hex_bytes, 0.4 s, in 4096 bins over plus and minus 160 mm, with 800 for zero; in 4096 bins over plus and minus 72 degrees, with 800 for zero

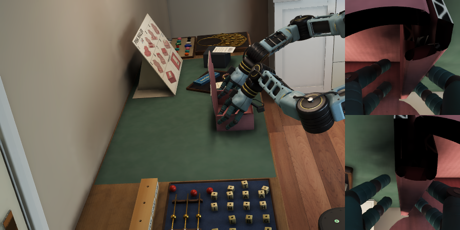R 119 799 1646, -63 77 6, -9 0 -100, 31, tips 18 -24 131, 19 23 131, -19 24 131, -19 -24 131. L 100 797 1436, -64 77 4, -8 -1 -100, 31, tips 18 24 131, 19 -23 131, -19 -24 131, -19 24 131. Base. Camera 1640, -5 46 88, 99 11 0

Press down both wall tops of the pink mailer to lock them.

79C7BF6517F9AF27F8B7480080080080080D7FD8008008008008008007A384665C802AF7800B81800800800800800800800800800800800800800800800
